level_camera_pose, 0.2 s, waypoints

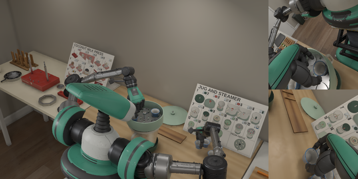R 342 1167 1266, -1 100 0, -10 0 99, 26, tips 15 18 124, 15 73 125, 6 44 63, -10 41 57, -22 41 52. L -20 978 1303, -1 100 1, -39 -1 92, 35, tips 14 -12 124, 15 -81 125, 6 -44 74, -10 -40 66, -22 -39 60. Base. Camera 1234, -1 54 84, 100 2 0
R586792566499600500490500599026t500500500i500500500m500500500r500500500l500500500 L495744576499600501461499592035t500500500i500500500m500500500r500500500l500500500 B500500500

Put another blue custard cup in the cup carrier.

R581778567499600500494500600011t500513498i501487497m500501499r499501499 L498740581499600501455499589035r500500499
